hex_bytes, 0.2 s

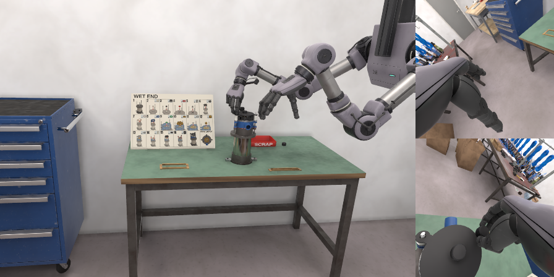R 164 367 1644, 0 100 1, -41 0 -91, 19, tips 14 30 124, 22 65 125, 5 64 125, -11 40 63, -27 38 56. L 245 240 1047, 0 100 0, 100 0 6, 96, tips 15 12 123, 26 -105 124, 5 -106 125, -16 -106 122, -40 -102 103. Base. Camera 653, 1 30 95, 100 -4 0

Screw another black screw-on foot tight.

80A8098078127FECA6F458038108048008008008008008008008008007FF8007EC800800800800800800000800800800800800800800800800800800800800800800800800800
